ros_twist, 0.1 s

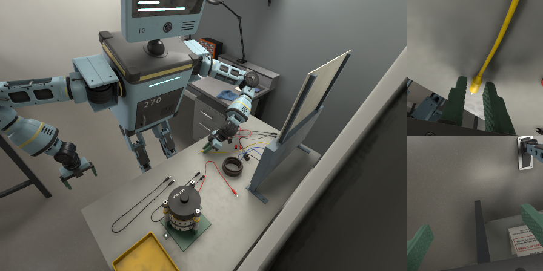R 30 -447 716, -1 2 -100, 0 100 2, 110. L 305 147 770, -38 -41 -83, 73 -69 1, 22. Base. Camera 809 -444 1563, -50 56 -66, 69 72 9

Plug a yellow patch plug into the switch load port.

right_twist: {linear: {x: 0.000, y: 0.000, z: 0.000}, angular: {x: 0.00, y: 0.00, z: 0.00}}
right_gripper: {position: 0.110}
left_twist: {linear: {x: 0.000, y: 0.003, z: -0.021}, angular: {x: 0.00, y: 0.00, z: 0.00}}
left_gripper: {position: 0.022}
cmd_vel: {linear: {x: 0.000, y: 0.000}, angular: {z: 0.00}}
